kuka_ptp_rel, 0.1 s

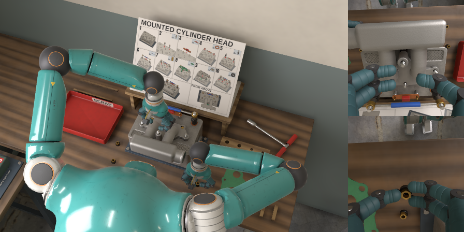R joints 66 60 -74 135 67 -84 4, 295 -162 42, 0 1 -100, 9 100 1, 9, tips 0 -16 130, 12 11 131, -12 11 131. L joints 129 43 -102 107 -62 67 159, 390 16 237, 0 0 -100, 18 98 0, 27, tips 0 23 129, 12 -22 131, -12 -22 130. Torso joints 471. Base. Camera -434 -298 1531, 55 17 -82, 26 -96 -2

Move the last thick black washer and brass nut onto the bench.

R: PTP_REL {A1 -0.25, A2 -0.15, A3 -0.23, A4 -0.32, A5 -0.41, A6 0.22, A7 -0.14}
R: GRIP(0.0)
L: PTP_REL {A1 -0.05, A2 -0.22, A3 -0.02, A4 -0.44, A5 0.34, A6 0.11, A7 0.71}
L: GRIP(27.6)
